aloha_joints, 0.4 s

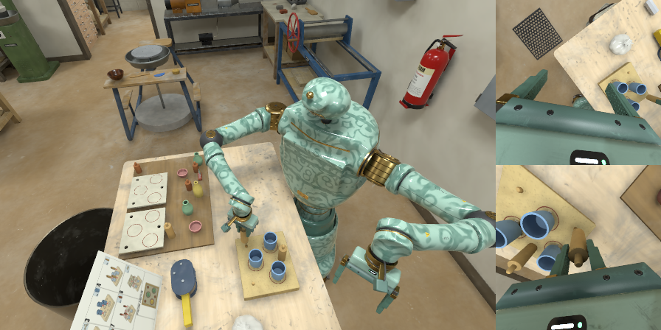R joints 101 20 -101 96 119 -95 91, 484 -57 894, -1 0 -100, 23 -97 0, 31. L joints 136 74 -108 115 125 -105 79, 481 377 1085, 35 3 -94, 10 -100 0, 110. Torso joints 278. Base. Camera 844 344 1828, -49 -50 -72, -69 72 -3
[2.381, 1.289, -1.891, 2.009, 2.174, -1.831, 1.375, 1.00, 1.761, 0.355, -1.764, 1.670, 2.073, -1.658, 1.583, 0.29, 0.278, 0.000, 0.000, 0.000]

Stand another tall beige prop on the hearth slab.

[2.381, 1.290, -1.891, 2.009, 2.175, -1.830, 1.374, 1.00, 1.762, 0.336, -1.761, 1.657, 2.076, -1.656, 1.588, 0.00, 0.278, 0.000, 0.000, 0.000]
